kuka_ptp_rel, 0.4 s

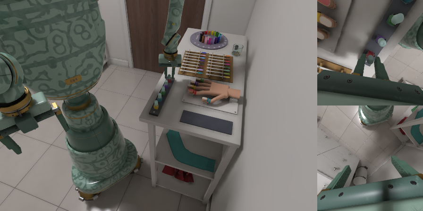R joints 102 40 -107 120 -117 92 -129, 380 -154 1059, 0 0 -100, 0 100 0, 110. L joints 8 95 -70 121 57 -41 -157, 162 455 851, 0 0 -100, -62 -78 0, 25. Torso joints 424. Base. Camera 800 -73 1486, -56 40 -72, 58 81 0

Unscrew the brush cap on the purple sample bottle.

L: PTP_REL {A1 0.15, A2 2.41, A3 0.46, A4 2.38, A5 1.04, A6 -0.16, A7 -0.15}
